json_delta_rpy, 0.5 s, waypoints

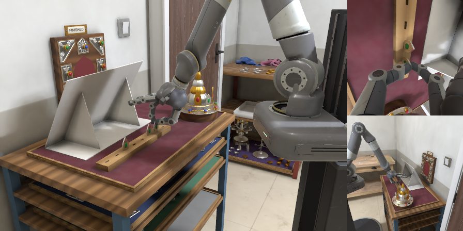R 484 -217 70, 42 -21 -88, 79 -40 47, 0, tips 0 3 167, 30 126 155, 0 21 180, -30 127 155. Base. Camera 409 871 486, 2 -94 -34, -100 -2 0

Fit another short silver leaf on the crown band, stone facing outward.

{"arm": {"position": {"x": -1.4, "y": -0.5, "z": 19.9}, "thumb": {"thumb_x": 0.0, "thumb_y": 6.7, "thumb_z": -2.5}, "index": {"index_x": 0.0, "index_y": -0.6, "index_z": 0.2}, "middle": {"middle_x": 0.0, "middle_y": -15.5, "middle_z": -5.4}, "ring": {"ring_x": 0.0, "ring_y": 0.1, "ring_z": 0.2}}, "base": {"forward": 0.2, "left": 0.0, "turn_left": 0.0}}
